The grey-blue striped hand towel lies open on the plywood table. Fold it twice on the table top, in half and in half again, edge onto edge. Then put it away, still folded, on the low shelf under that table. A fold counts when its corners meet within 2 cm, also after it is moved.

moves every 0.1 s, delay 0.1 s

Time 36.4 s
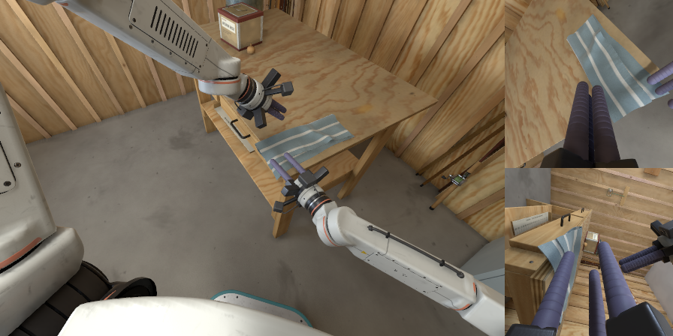C554 R522632357450508586423450460041e634627246 L525609381561571535513535407008e441496302

R499501500
R498503501
R498507503
R498510504
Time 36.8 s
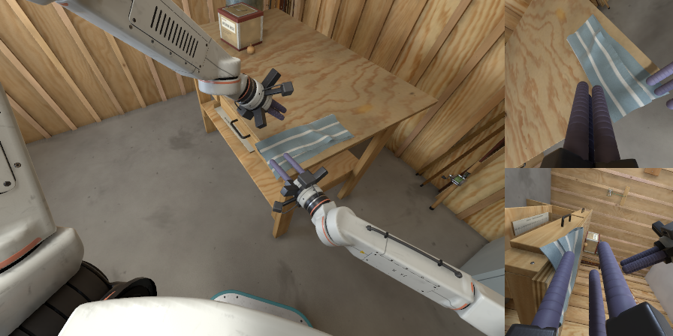C554 R521634357450508586423450460041e634628246 L525609381561571535513535407008e441496302

R498511503
R498510501
R499509501
R499508500
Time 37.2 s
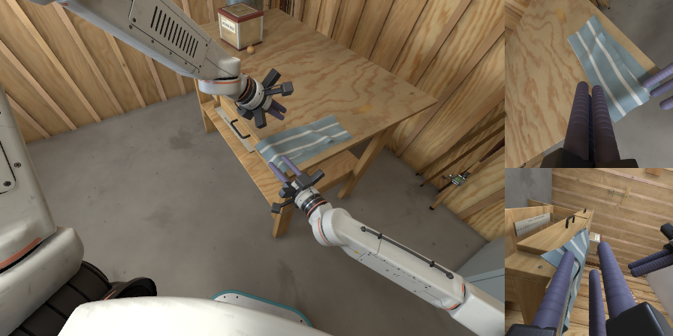C554 R521639359450508586423450460041e632631245 L525609381561571535513535407008e441496302

R499506500
R500503500
R500501499
hold
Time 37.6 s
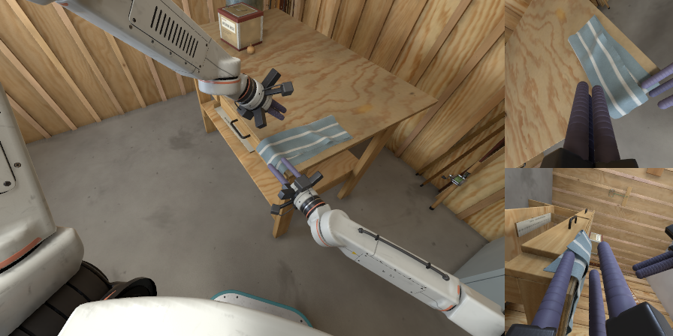C554 R521641359450508586423450460041e630632245 L525609381561571535513535407008e441496302

hold
hold
hold
hold
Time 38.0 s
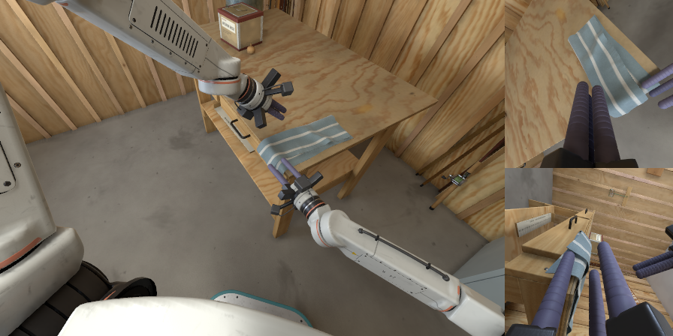C554 R521641359450508586423450460041e630632244 L525609381561570535513535407008e441496302

hold
hold
hold
hold
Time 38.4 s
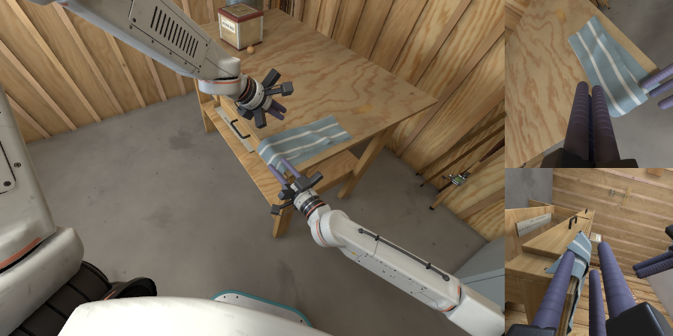C554 R521641359450508586423450460041e630632245 L525609381561570535513535407008e441496302

hold
hold
hold
hold
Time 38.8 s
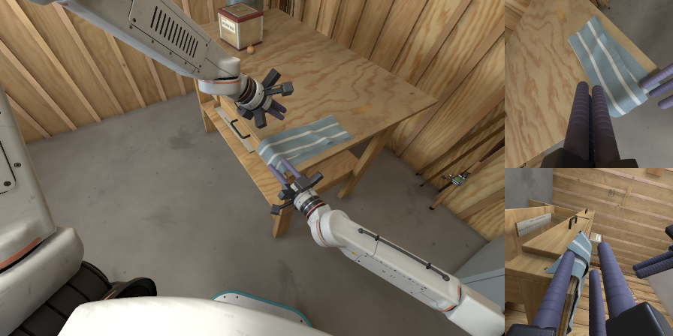C554 R521641359450508586423450460041e630632245 L525609381561570535513535407008e441496302

hold
hold
hold
hold
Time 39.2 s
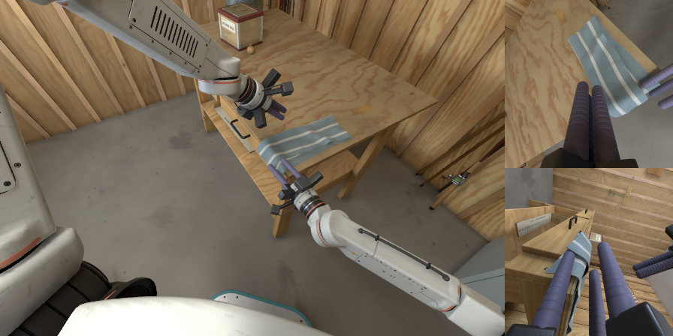C554 R521641359450508586423450460041e630632245 L525609381561570535513535407008e441496302

hold
hold
hold
hold
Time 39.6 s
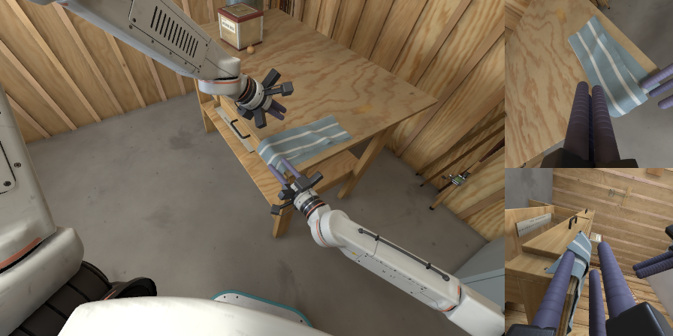C554 R521641359450508586423450460041e630632245 L525609381561570535513535407008e441496302

hold
hold
R500499500
R500499500500500500503
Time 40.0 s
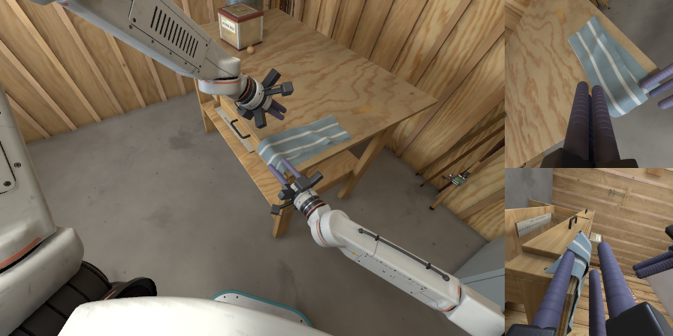C554 R521641359450508586423450460041e630632245 L525609381561570535513535407008e441496302

R501499501
R502498501500500500503
R501498502
R500499503
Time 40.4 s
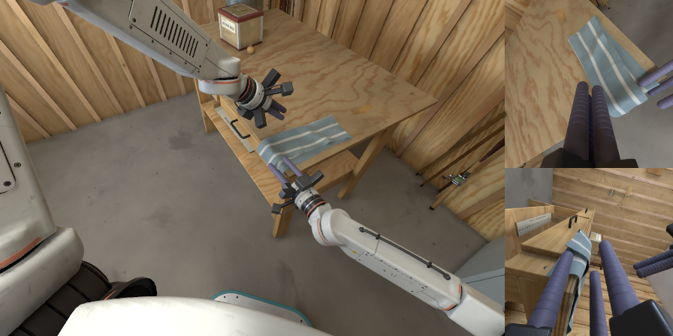C554 R521641360450508586423450460046e631632245 L525609381561571535513535407008e441496302

R498499505
R496499506
R494499508e495503509
R494499508e494503510
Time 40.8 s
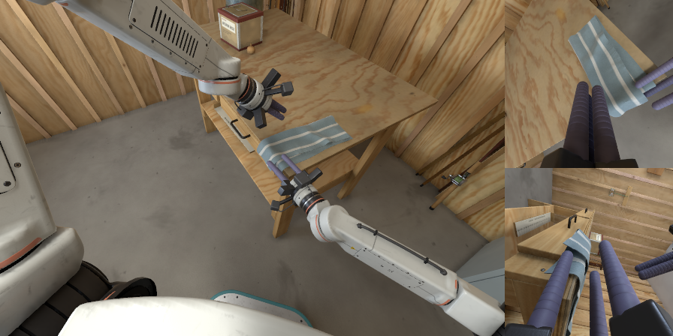C554 R520641362450508586423450460046e630632247 L525609381561571535513535407008e441496302

R494499508e495502509
R494499507500500499492e495501509
R496500505
R497500503500500500500
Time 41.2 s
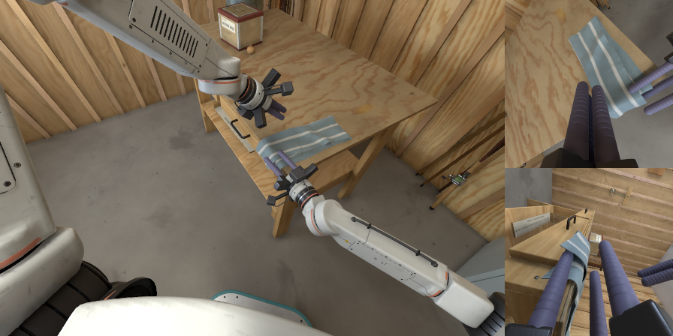C554 R518641366450509586423451460039e628633251 L525609381561570535513535407008e441496302

R498499501
hold
R500499499500500500487
hold
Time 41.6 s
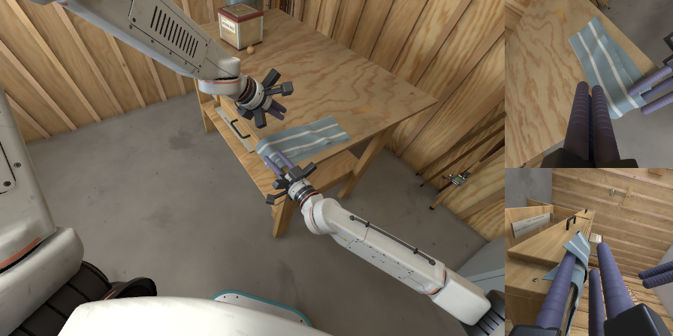C554 R517641367450509586423450460033e627633252 L525609381561570535513535407008e441496302

R499500499
hold
hold
R500499500500500500488
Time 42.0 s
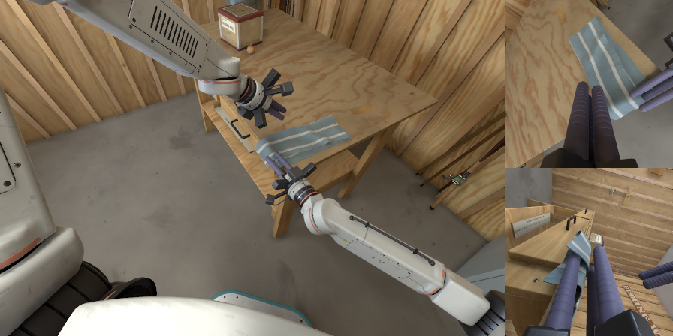C554 R517641367450509586423450460025e627633252 L525609381561570535513535407008e441496302

R500499499
hold
hold
R499499499500500500494
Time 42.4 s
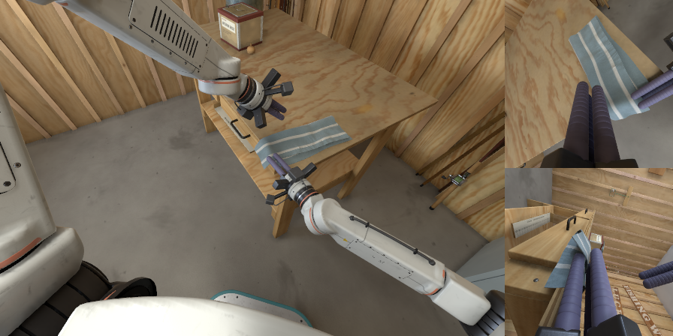C554 R517641367450509586423450460013e627633252 L525609381561570535513535407008e441496302

hold
hold
R500500499
hold
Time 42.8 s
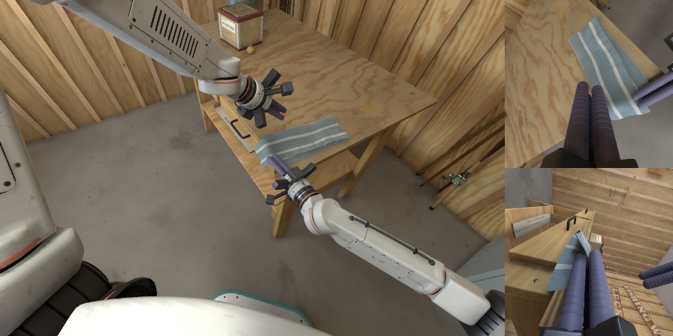C554 R517641367450509586423450460009e627633252 L525609381561570535513535407008e441496302

hold
hold
hold
hold
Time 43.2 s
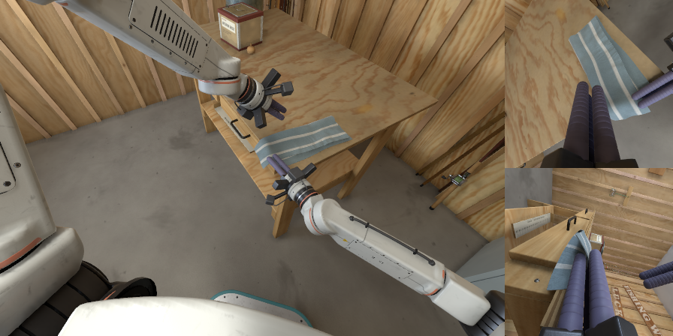C554 R517641366450509586423450461009e627633252 L525609381561570535513535407008e441496302

hold
hold
hold
hold
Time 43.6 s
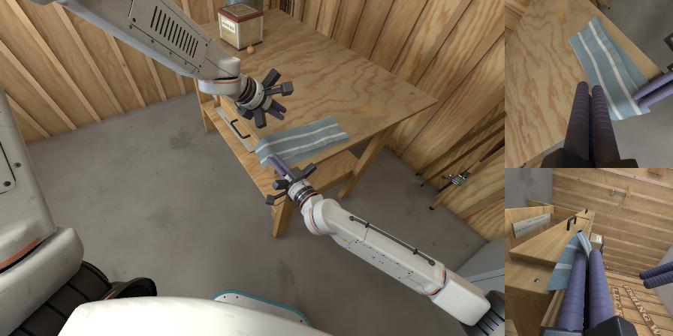C554 R517641366450509586423450461009e627633252 L525609381561570535513535407008e441496302

hold
hold
hold
hold
